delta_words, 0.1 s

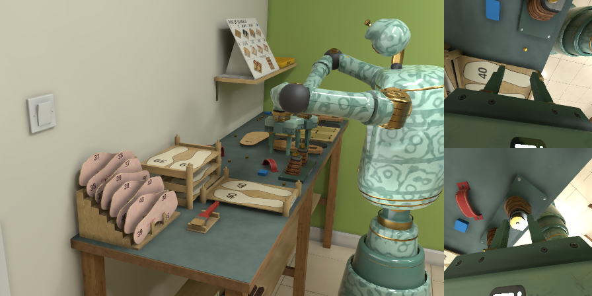R 348 544 1813, 1 100 0, 91 -1 42, 36. L 223 502 1587, 0 100 0, 92 0 -39, 52. Base. Camera 645, 1 30 95, 100 -2 0

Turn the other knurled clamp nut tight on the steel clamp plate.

R right 0 ccw 6 L right 0 B500500500
